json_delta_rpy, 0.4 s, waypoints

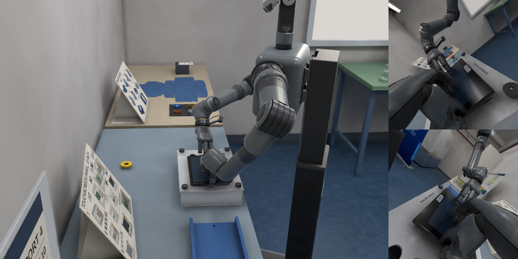R 321 81 101, -8 25 -97, -41 87 26, 67, tips 16 4 124, 27 88 124, 6 88 124, -13 40 66. L 252 231 101, 13 -22 -97, -42 87 -26, 67, tips 16 -5 123, 27 -88 124, 6 -88 125, -13 -40 67. Base. Camera -179 1557 928, 32 -85 -41, -93 -36 1

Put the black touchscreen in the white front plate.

{"right": {"position": {"x": 1.8, "y": -6.0, "z": 1.7}, "rotation": {"roll": 0.7, "pitch": 0.5, "yaw": 0.3}, "grip": 0.50, "thumb": {"thumb_x": 1.7, "thumb_y": 22.7, "thumb_z": -0.7}, "index": {"index_x": 0.3, "index_y": 3.9, "index_z": 0.0}, "middle": {"middle_x": 0.0, "middle_y": 4.0, "middle_z": -0.1}, "ring": {"ring_x": -0.3, "ring_y": 0.7, "ring_z": -0.6}}, "left": {"position": {"x": -4.6, "y": 6.1, "z": 2.6}, "rotation": {"roll": -0.8, "pitch": -0.2, "yaw": -0.3}, "grip": 0.51, "thumb": {"thumb_x": 4.0, "thumb_y": -22.0, "thumb_z": 0.4}, "index": {"index_x": 0.4, "index_y": -3.3, "index_z": 0.0}, "middle": {"middle_x": 0.0, "middle_y": -5.3, "middle_z": 0.1}, "ring": {"ring_x": -0.1, "ring_y": -0.1, "ring_z": 0.4}}}
